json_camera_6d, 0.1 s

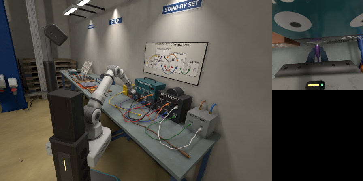R -21 85 1533, 32 76 56, 63 27 -72, 18. Base. Camera 616, 7 -95 -31
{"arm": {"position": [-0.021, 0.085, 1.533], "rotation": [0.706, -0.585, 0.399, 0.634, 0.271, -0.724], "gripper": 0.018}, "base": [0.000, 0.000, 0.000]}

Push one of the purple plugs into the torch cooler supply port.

{"arm": {"position": [-0.014, 0.084, 1.538], "rotation": [0.706, -0.589, 0.394, 0.632, 0.271, -0.726], "gripper": 0.000}, "base": [0.000, 0.000, 0.000]}
